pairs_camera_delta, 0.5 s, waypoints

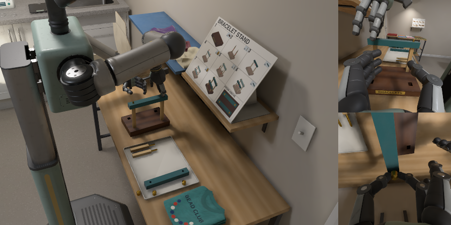R -39 -105 1594, 15 69 71, -40 -61 68, 12, tips 0 -16 144, 23 81 144, 0 13 146, -23 77 145. L -171 -119 1690, 45 56 -70, -89 25 -38, 59, tips 0 39 145, 23 -38 147, 0 -38 147, -23 -37 147. Base. Camera 1113, 3 -79 -61

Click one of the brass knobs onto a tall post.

R: position x=+0 y=+2 z=+1 grip=-12 thumb thumb_x=+0 thumb_y=+12 thumb_z=-5 index index_x=+0 index_y=+0 index_z=+0 middle middle_x=+0 middle_y=-19 middle_z=-9 ring ring_x=+0 ring_y=+1 ring_z=+0 | L: position x=+0 y=+0 z=+0 grip=+1 thumb thumb_x=+0 thumb_y=+0 thumb_z=+0 index index_x=+0 index_y=+0 index_z=+0 middle middle_x=+0 middle_y=+0 middle_z=+0 ring ring_x=+0 ring_y=+0 ring_z=+0 | base forward=+0 left=+0 turn_left=+0.0
